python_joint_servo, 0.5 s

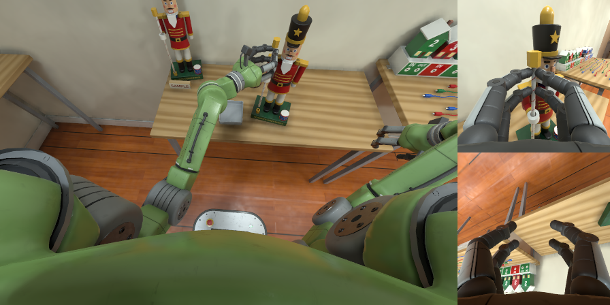R joints 49 -30 91 78 80 -159 -37, 374 -474 214, 35 -17 -92, 43 90 0, 54, tips 18 -35 147, 18 35 147, -18 35 147, -18 -35 147. L joints -19 -25 73 70 53 -41 63, 613 -91 315, 74 -67 1, -67 -74 -3, 2, tips 18 9 146, 18 -9 146, -18 -9 147, -18 9 146. Torso joints 572. Base. Camera 93 4 677, 43 3 -90, 8 -100 0
right.servo_j([0.852, -0.522, 1.581, 1.359, 1.396, -2.783, -0.643])
right.gripper.move(0.054)
right.move_thumb(0.018, -0.035, 0.147)
right.move_index(0.018, 0.035, 0.147)
right.move_middle(-0.018, 0.035, 0.147)
right.move_ring(-0.018, -0.035, 0.147)
left.servo_j([-0.332, -0.429, 1.273, 1.223, 0.925, -0.719, 1.094])
left.gripper.move(0.002)
left.move_thumb(0.018, 0.009, 0.146)
left.move_index(0.018, -0.009, 0.146)
left.move_middle(-0.018, -0.009, 0.147)
left.move_ring(-0.018, 0.009, 0.146)
torso.move(0.572)
base.move(0.000, 0.000, 0.000)

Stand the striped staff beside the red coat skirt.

right.gripper.move(0.055)
right.move_thumb(0.018, -0.036, 0.147)
left.servo_j([-0.334, -0.436, 1.232, 1.228, 0.946, -0.682, 1.045])
left.gripper.move(0.000)
left.move_thumb(0.018, -0.002, 0.142)
left.move_index(0.018, 0.007, 0.138)
left.move_middle(-0.018, 0.007, 0.139)
left.move_ring(-0.018, -0.007, 0.139)
